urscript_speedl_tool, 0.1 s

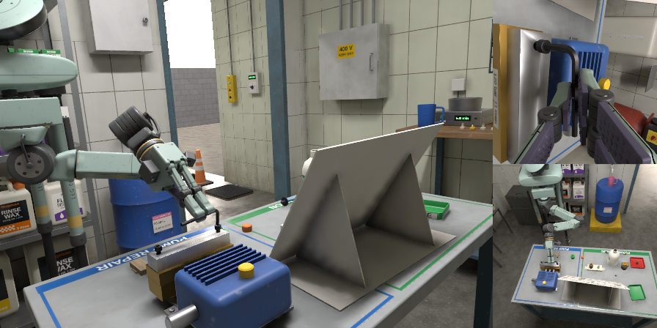R -102 212 629, 60 63 -50, 49 -78 -40, 5. Base. Camera 361, -1 20 98, 100 6 0

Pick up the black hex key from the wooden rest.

speedl(in_tool([0.000, 0.000, 0.000, -0.17, -0.04, -0.03]), a=5)
rq_move(255)
set_base([0.000, 0.000, 0.00])
